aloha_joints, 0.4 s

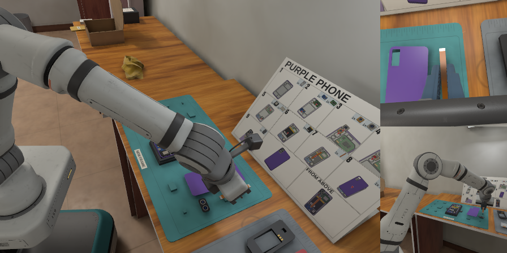R joints 18 24 91 31 43 -59, 695 -125 40, 51 21 -84, 37 -93 0, 9. Torso joints 280. Base. Camera 529 -441 513, 9 75 -66, 100 -7 6
[0.317, 0.422, 1.591, 0.548, 0.743, -1.033, 0.08, 0.280, 0.000, 0.000, 0.000]

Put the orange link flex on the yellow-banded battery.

[0.259, 0.315, 1.711, 0.530, 0.706, -0.977, 0.07, 0.280, 0.000, 0.000, 0.000]
